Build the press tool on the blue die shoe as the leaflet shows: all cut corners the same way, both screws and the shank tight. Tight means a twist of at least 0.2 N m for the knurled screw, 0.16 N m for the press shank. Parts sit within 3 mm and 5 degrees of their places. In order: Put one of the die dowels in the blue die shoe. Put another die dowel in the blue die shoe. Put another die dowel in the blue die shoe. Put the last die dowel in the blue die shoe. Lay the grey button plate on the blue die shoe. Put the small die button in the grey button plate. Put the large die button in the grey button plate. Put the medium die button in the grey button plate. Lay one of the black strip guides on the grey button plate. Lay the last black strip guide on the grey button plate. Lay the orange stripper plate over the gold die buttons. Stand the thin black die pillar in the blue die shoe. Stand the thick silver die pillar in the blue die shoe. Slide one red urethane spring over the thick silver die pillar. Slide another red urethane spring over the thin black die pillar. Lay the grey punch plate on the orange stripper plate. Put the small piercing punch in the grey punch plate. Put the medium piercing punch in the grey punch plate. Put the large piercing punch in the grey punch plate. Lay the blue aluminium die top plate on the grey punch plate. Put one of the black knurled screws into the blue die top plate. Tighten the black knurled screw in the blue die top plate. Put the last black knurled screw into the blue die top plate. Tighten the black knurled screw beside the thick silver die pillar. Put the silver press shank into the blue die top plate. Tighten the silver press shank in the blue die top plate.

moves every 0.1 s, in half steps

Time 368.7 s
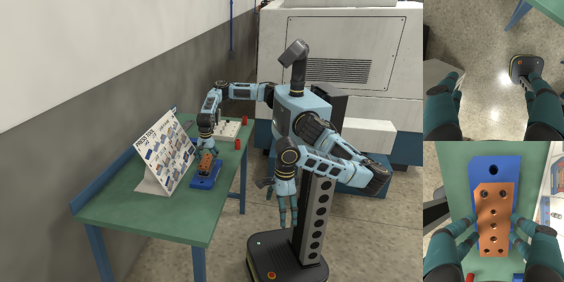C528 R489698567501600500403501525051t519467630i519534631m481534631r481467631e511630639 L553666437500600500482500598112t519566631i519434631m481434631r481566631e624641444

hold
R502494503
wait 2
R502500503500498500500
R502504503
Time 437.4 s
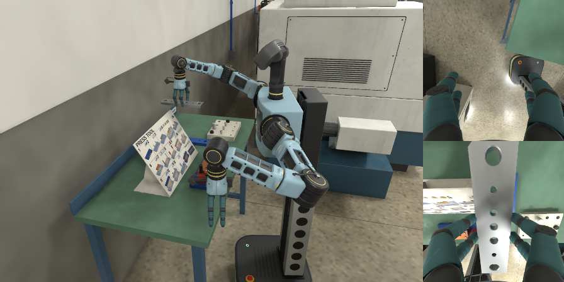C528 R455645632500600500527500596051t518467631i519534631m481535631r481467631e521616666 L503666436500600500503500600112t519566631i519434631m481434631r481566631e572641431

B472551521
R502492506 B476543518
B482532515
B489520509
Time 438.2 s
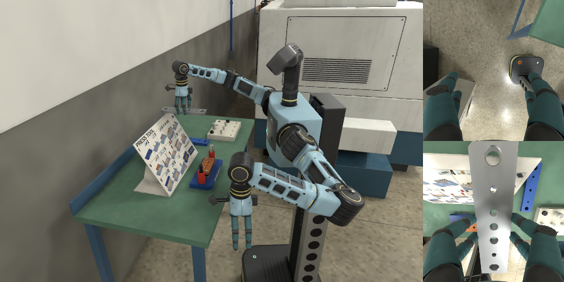C528 R460646609500600499523501597051t518467631i519534631m481535631r481467631e525617642 L518666416500600500499500600112t519566631i519434631m481434631r481566631e589640410

hold
hold
hold
hold
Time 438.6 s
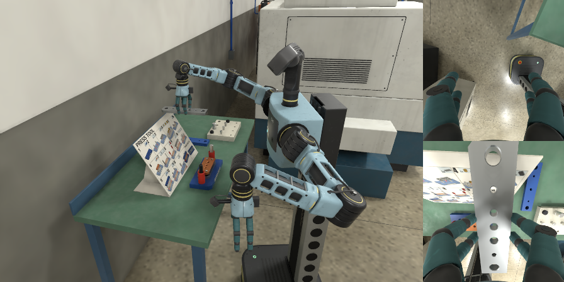C528 R460645608500600500522500597051t518467631i519534631m481535631r481467631e525616642 L518666415500600500498500600112t519566631i519434631m481434631r481566631e589641410

hold
hold
hold
hold
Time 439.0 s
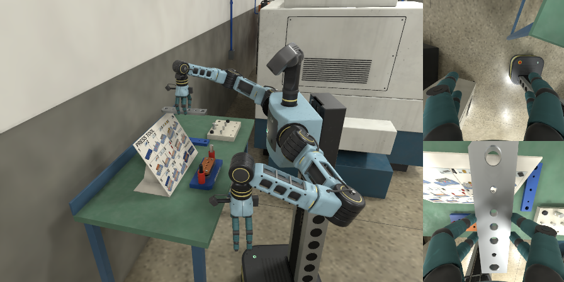C528 R460645608500600500522500597051t518467631i519534631m481535631r481467631e525616642 L518666415500600500498500600112t519566631i519434631m481434631r481566631e589640410

R507488487500486500500
R507488477500472500500e498486491
R510490467500460500500e497484490
R511490462501454502500e493488488
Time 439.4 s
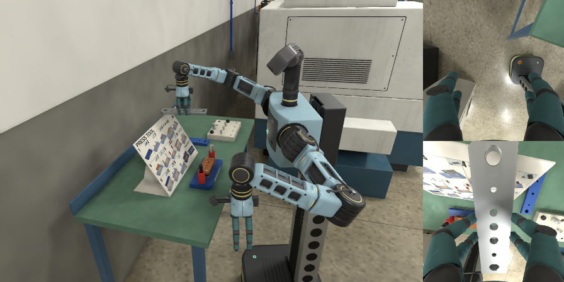C528 R461645605500600500507500600051t518467631i519534631m481535631r481467631e524615641 L518666415500600500498500600112t519566631i519434631m481434631r481566631e589641410

R513490457501450502500e489494486
R513492457500450500500e489498486
R512498460500450500500e490498487
R512506460500450500500e493504490
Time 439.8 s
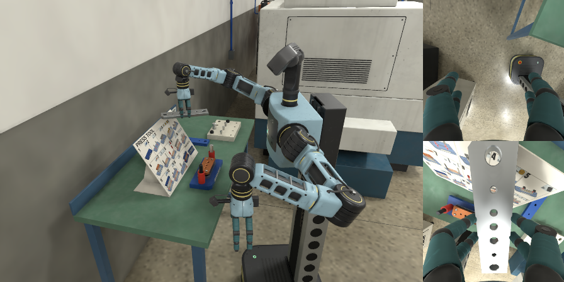C528 R462646598500600500478500598051t518467631i519534631m481535631r481467631e523615639 L518666415500600500498500600112t519566631i519434631m481434631r481566631e589640410

R512518460500450500500e490508490
R511528459500450500500e491510492
R511536459498450501500
R511542459500448500500
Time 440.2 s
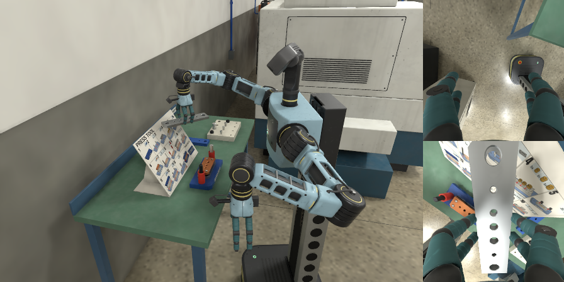C528 R463653591500600500450500587051t518467631i519534631m481535631r481467631e521617638 L518666415500600500498500600112t519566631i519434631m481434631r481566631e589640410

R512546460500450500500
R512548460500450500500
R512548460498450501500
R512546460498450501500
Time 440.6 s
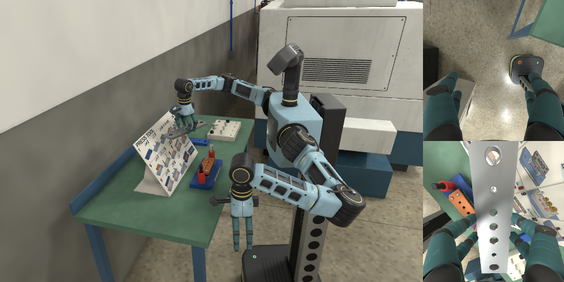C528 R464661585500600500430500571051t518467631i519534631m481535631r481467631e520620637 L518666415500600500498500600112t519566631i519434631m481434631r481566631e589641410

R512546460498450501500
R512546460500450500500
R512550460500448500500
R512550460501450502500
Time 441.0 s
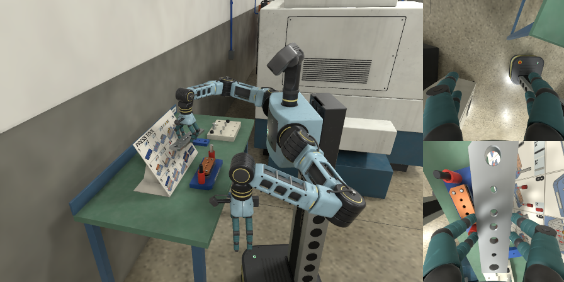C528 R466672577500600500410500544051t518467631i519534631m481535631r481467631e517624635 L518666415500600500498500600112t519566631i519434631m481434631r481566631e589641410

R511548464500456500500
R511540472500464500500
R509524483498478501500
hold
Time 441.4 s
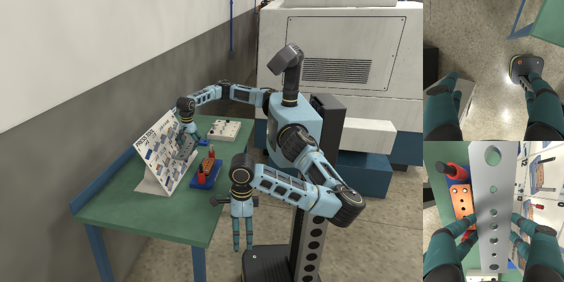C528 R467680573500600500403500525051t518467631i519534631m481535631r481467631e515628632 L518666415500600500498500600112t519566631i519434631m481434631r481566631e589641410

R504494499
R504490502500500500500
hold
hold
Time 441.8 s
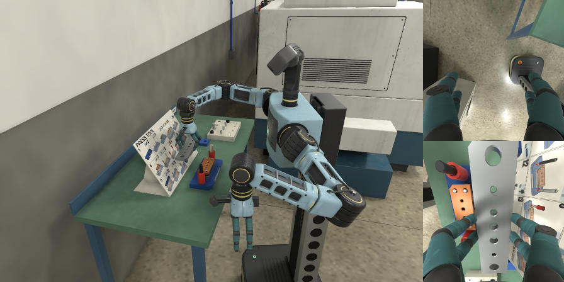C528 R467680573500600500403500525051t518467631i519534631m481535631r481467631e515628633 L518666415500600500498500600112t519566631i519434631m481434631r481566631e589641410

R531494494
R560500487
R593506480e517502525
R606506477e516498521
